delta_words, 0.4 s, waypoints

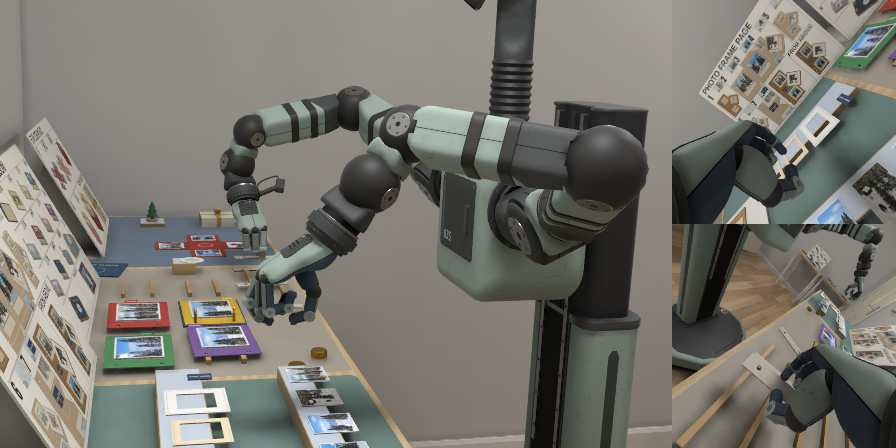R -134 419 1740, 10 99 3, 25 1 -97, 8, tips 14 24 91, 15 51 92, 5 37 56, -8 35 50. L -53 334 1049, -1 100 0, 98 1 22, 9, tips 15 -24 91, 15 -55 92, 5 -37 62, -8 -34 55. Base. Camera 469, 1 19 98, 100 -3 0

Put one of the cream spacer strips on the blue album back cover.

R left 46 up 2 near 153 cw 2 tipright 1 close 8t500503499i500496499m500500500r500500500 L left 1 near 1 tipaway 0 close 1t500500500i500500500m500500500r500500500 B500500500
